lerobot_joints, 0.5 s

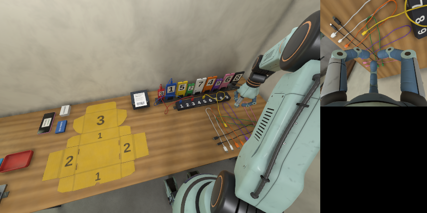R joints 43 30 97 1 52 23, 337 -350 938, -12 0 -99, 40 -91 -5, 21, tips 0 -18 133, 16 9 132, -16 9 132. Torso joints 270. Base. Camera 43 192 1509, 56 -14 -82, -24 -97 0
{"j1.pos": 42.6, "j2.pos": 29.7, "j3.pos": 97.4, "j4.pos": 1.0, "j5.pos": 52.2, "j6.pos": 22.8, "grip.pos": 15, "thumb_x.pos": 0.0, "thumb_y.pos": -18.1, "thumb_z.pos": 132.7, "index_x.pos": 16.3, "index_y.pos": 8.9, "index_z.pos": 132.5, "middle_x.pos": -15.7, "middle_y.pos": 9.3, "middle_z.pos": 132.1, "t1.pos": 269.8, "forward.pos": 0.0, "left.pos": 0.0, "turn_left.pos": 0.0}

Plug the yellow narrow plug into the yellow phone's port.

{"j1.pos": 45.8, "j2.pos": 28.1, "j3.pos": 99.0, "j4.pos": -1.4, "j5.pos": 54.3, "j6.pos": 68.5, "grip.pos": 15, "thumb_x.pos": 0.0, "thumb_y.pos": -18.3, "thumb_z.pos": 132.8, "index_x.pos": 16.7, "index_y.pos": 9.0, "index_z.pos": 132.6, "middle_x.pos": -15.7, "middle_y.pos": 9.4, "middle_z.pos": 132.6, "t1.pos": 269.8, "forward.pos": 0.0, "left.pos": 0.2, "turn_left.pos": 0.0}
